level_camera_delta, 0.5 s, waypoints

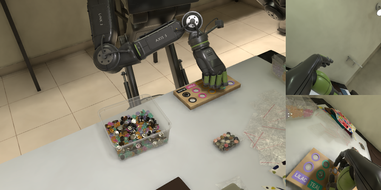R 186 578 745, 0 100 -1, 49 0 -87, 12, tips 18 28 106, 17 66 108, 6 43 75, -10 40 66, -21 39 59. L 293 212 619, -79 11 -60, -57 22 79, 96, tips 15 12 123, 21 -106 124, 4 -106 125, -13 -107 122, -28 -104 102. Camera 602, -5 62 78, 100 9 0

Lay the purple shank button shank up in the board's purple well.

R503512498500500500499t500500500i500500500m500500500l500500499 L500500500500500500500
